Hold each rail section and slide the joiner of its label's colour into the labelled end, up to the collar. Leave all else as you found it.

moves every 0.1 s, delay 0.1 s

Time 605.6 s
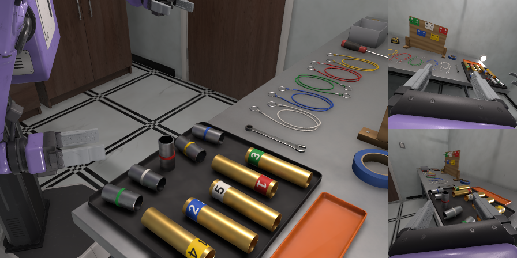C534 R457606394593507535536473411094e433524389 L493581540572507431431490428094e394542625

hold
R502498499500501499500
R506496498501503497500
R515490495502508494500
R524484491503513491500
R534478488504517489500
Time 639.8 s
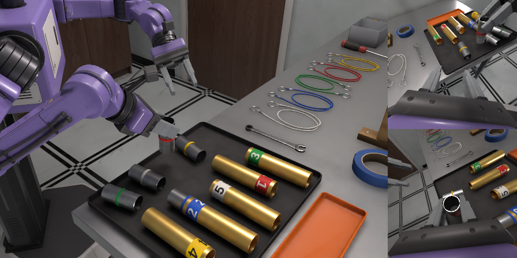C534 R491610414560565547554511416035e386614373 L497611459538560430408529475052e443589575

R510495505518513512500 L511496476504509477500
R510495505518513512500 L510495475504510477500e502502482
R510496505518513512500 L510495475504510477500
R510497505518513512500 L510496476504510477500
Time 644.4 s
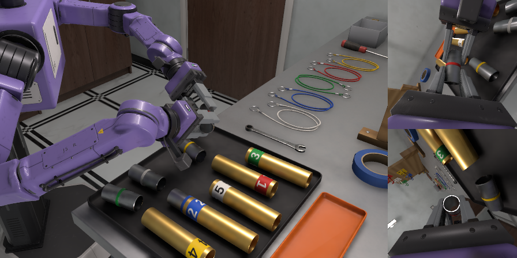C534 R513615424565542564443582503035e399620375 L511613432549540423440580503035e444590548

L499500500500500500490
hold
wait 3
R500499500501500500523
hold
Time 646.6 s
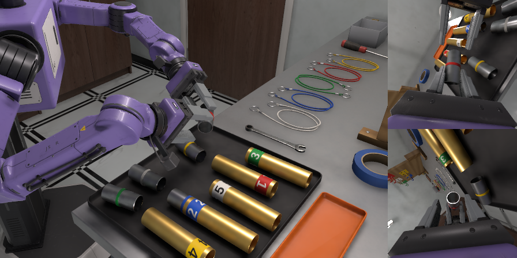C534 R507611416565547560443582496058e395619374 L511614433545541421439579506035e444591550

R514508492475500502500 L503506517500513502500
R515508491474500502500 L502506518500513501500
R515508491475500502500 L502506518500513501500
R514508491475500502500 L502505516501512501500
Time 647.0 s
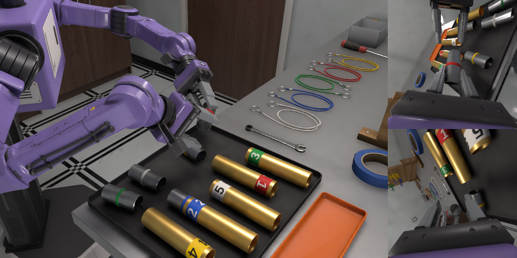C534 R512614413563565542441576471058e402607369 L512616439532543415439578517035e444596553

R514508491475500501500 L501504513501511501500
R515508490474500501500 L500503509501509501500
R515507490474501501500
R515506490474501502500 L500500503500503500500
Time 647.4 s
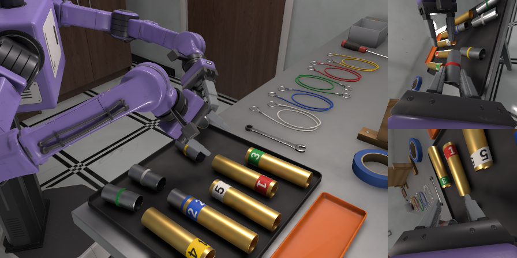C534 R517617409562576522440563451058e409597368 L512618443521544413441577525035e444598553

R514506490475501502500
R514506490475500502500
R514506490475500502500
R515505490475500502497
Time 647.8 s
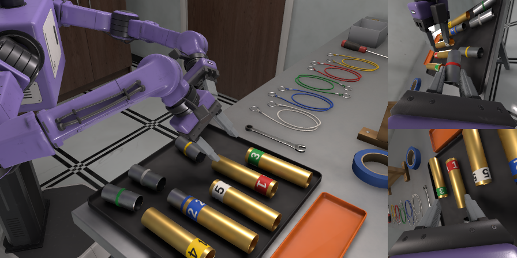C534 R521619406560580501439547437058e415591368 L512618444519544412441577526035e444598553

R515504491474500501500
R515504491474500501500
R514504491474500501500
R513503491476501502500
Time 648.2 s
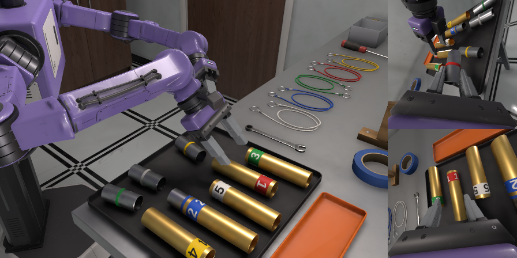C534 R527621403559577475438523425055e425581371 L512618444519544412441577526035e444598553

R511502492478501502500
R508500495483500501500
R504500497489500500500
R502500498494500500500
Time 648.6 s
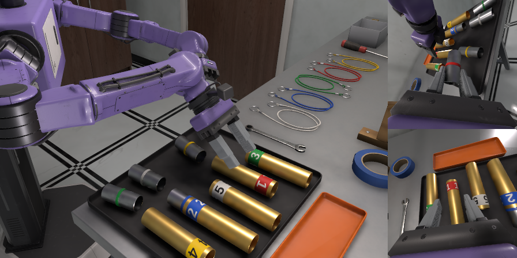C534 R530622400557571458437504422055e431577374 L512618444519544412441577526035e444598553

hold
hold
hold
R500502500
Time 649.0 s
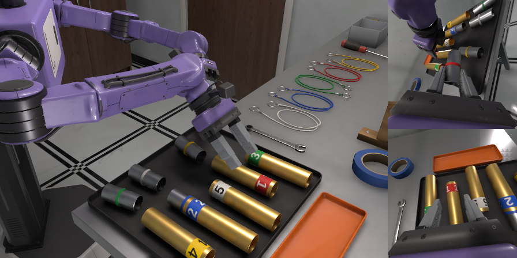C534 R531622400557569455437500422055e432576375 L512618444519544412441577526035e444598553

R500505500
R501512499499500500500
R502518498
R503523498
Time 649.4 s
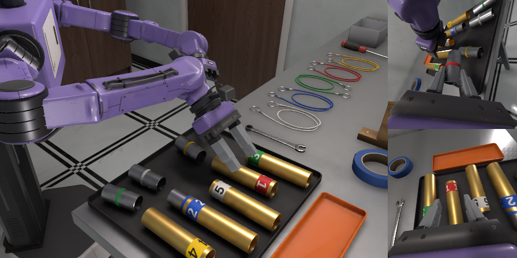C534 R531624400557568454437500422055e432576375 L512618444519544412441577526035e444598553

R504523497
R503519497
R502514498
hold
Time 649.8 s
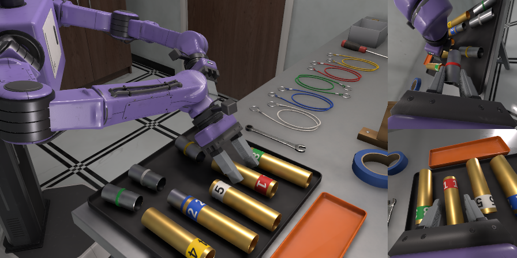C534 R532631399557568454437500422055e434577376 L512618444519544412441577526035e444598553

R500504500
hold
hold
hold
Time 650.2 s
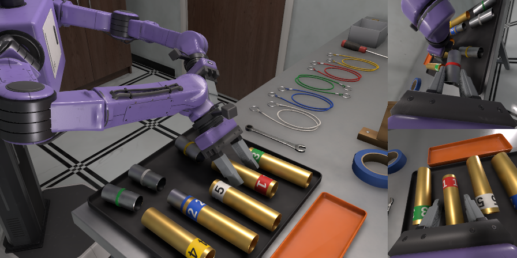C534 R533633398557568454437500422055e434577376 L512618444519544412441577526035e444598553

R500499500500500500460
R500499501500500500460
R500499500500500500463
hold
hold
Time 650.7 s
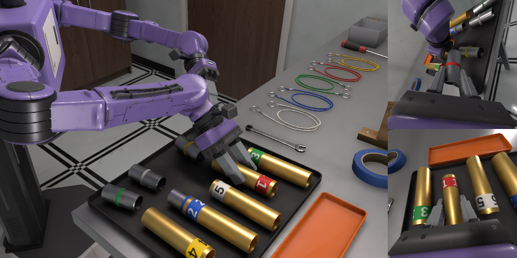C534 R533633398557568454437500422038e434577376 L512618444519544412441577526035e444598553

hold
hold
R499499501
R499498501
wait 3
R499494501
R499487501
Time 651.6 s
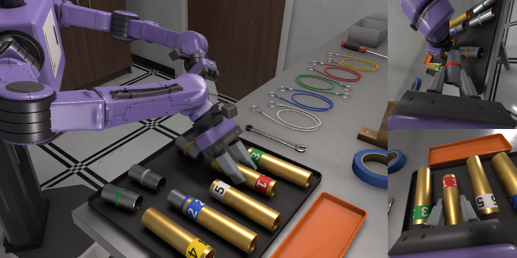C534 R532633399557568454437500422038e434577376 L512618444519544412441577526035e444598553

R499475501500499500500e495502497
R499467501499498499500
R498466501498494499500 L499499500
R496471502496489498500
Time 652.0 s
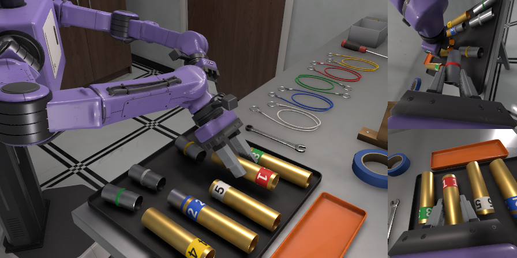C534 R532627399557568455438500421038e433578375 L512618444519544412441577526035e444598553

R493481504495483498500
R490489506494479498500
R488495507493477498500
R487497507493476498500
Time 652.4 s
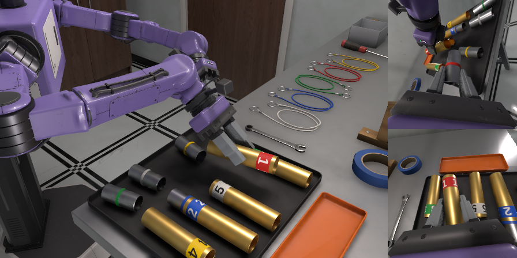C534 R530619400566565462452497412038e426581372 L512618444519544412441577526035e444598553

R487498507493476498500
R486498507493476497500
R486498507493476497500
R486498508493476497500
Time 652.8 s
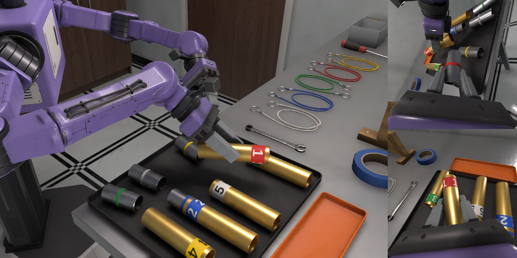C534 R526619402576561476478490403038e415591368 L512618444519544412441577526035e444598553

R486498508493476498500
R485498508494476498500
R485499508494476498500
R484498508493475497500
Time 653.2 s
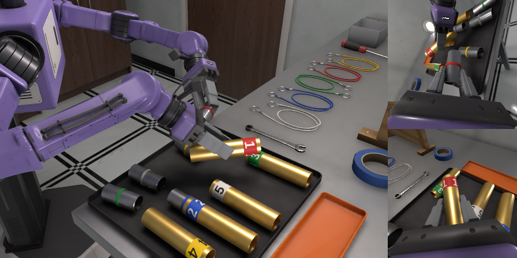C534 R521618405582557496508481402038e402601368 L512618444519544412441577526035e444598553

R484499508493475497500
R484498508493476497500
R484499508493476498500
R484498508493476498500
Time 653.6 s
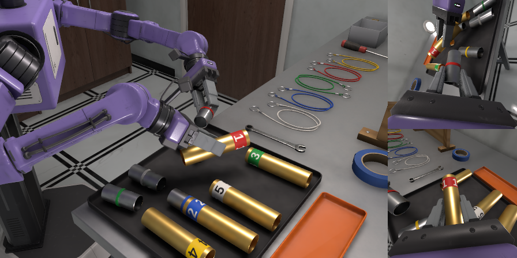C534 R516618407582555513532474409038e395605369 L512618444519544412441577526035e444598553

R483499507493475498500
R483499507493475498500
R483499507493476498500
R483499508493476498500
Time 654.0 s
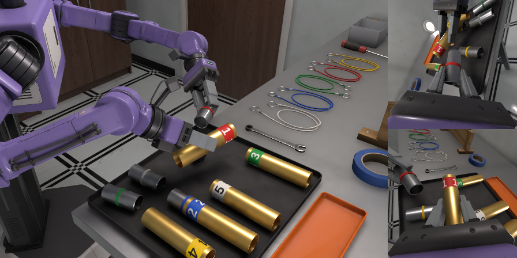C534 R511618410577555531555466423038e390607370 L512618444519544412441577526035e444598553

R482499508494476498500
R482499508494475498500
R483499507494476498500
R484499506494477498500
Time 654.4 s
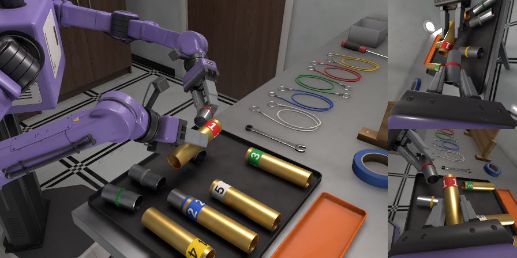C534 R505618412568557546572459444038e388607370 L512618444519544412441577526035e444598553

R488500505495482498500
R492500503496487499500
R495500502498493499500
hold
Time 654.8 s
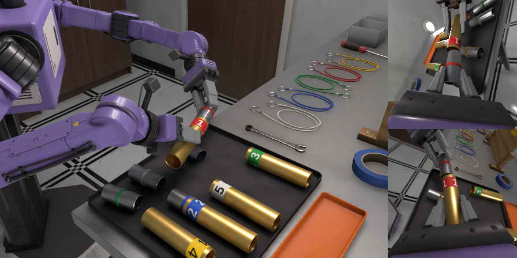C534 R501618414558559557582455464037e389607370 L512618444519544412441577526035e444598553

hold
hold
R500499500
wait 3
L499499501
hold
hold
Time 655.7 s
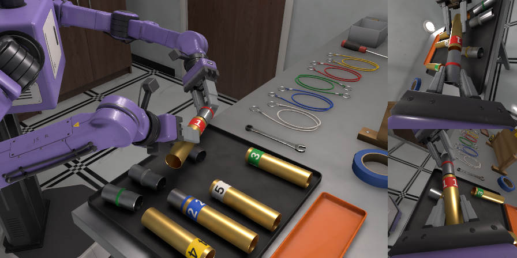C534 R500618414556559558582454466037e389607370 L512618444519544412441577526035e444598553

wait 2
L499498500
L499497500
L498496499
L498497497
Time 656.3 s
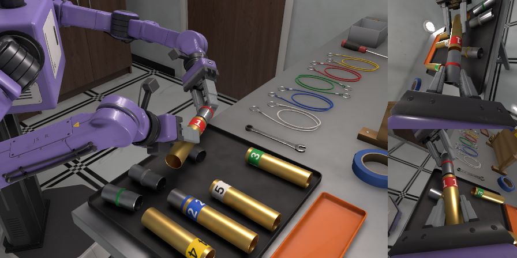C534 R500618414556559558582454466037e389607370 L512617444519544412441577526035e444598553

L497499495
L497500494
L497500494
L497499494
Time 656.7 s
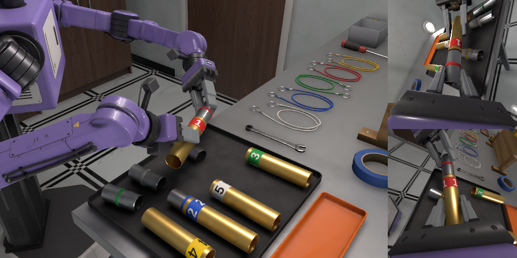C534 R500618414556559558582454466037e389607370 L511617442519544412441577526035e444598552

L497499494
L497499494
L497499494
L497499494
